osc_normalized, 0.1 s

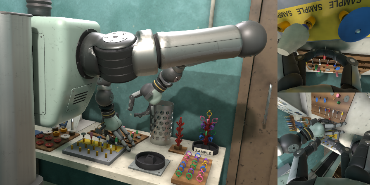R 451 -129 181, 0 65 -76, 9 -76 -64, 16, tips 0 -17 145, 23 103 129, 0 16 147, -23 103 129. L 476 -34 5, 25 -13 -96, 23 97 -7, 0, tips 0 11 128, 23 -96 135, 0 -3 131, -23 -86 141. Base. Camera -531 -540 500, 91 36 -22, 38 -92 5

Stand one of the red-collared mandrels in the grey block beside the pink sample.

[0.000, 0.000, 0.000, 0.000, 0.000, 0.000, 0.74, 0.000, 0.000, 0.000, 0.000, 0.000, 0.000, 0.000, 0.000, 0.000, 0.000, 0.000, 0.000, 0.000, 0.000, 0.000, 0.000, 0.000, 0.000, 1.00, 0.000, 0.000, 0.000, 0.000, 0.000, 0.000, 0.000, 0.000, 0.000, 0.000, 0.010, 0.004, 0.000, 0.000, 0.000]
